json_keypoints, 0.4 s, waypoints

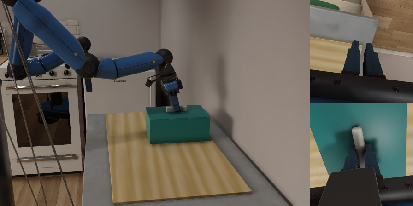R 669 -77 139, 24 0 -97, -2 -100 0, 16. L 298 269 150, 8 2 -100, 0 100 2, 13. Base. Camera 346 -1630 627, 14 95 -28, 99 -15 -1
{"right": {"points": [639.9, -76.8, 255.1, 668.9, -59.6, 138.6, 668.3, -95.1, 138.6]}, "left": {"points": [289.0, 266.2, 269.6, 298.4, 285.2, 150.4, 298.5, 252.5, 149.7]}, "base": [0.0, 0.0, 0.000]}

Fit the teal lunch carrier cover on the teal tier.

{"right": {"points": [639.9, -76.8, 253.1, 669.0, -48.6, 136.5, 668.1, -106.2, 136.6]}, "left": {"points": [289.5, 265.4, 270.6, 300.1, 284.0, 151.4, 299.9, 251.2, 150.8]}, "base": [0.2, 0.0, -0.001]}
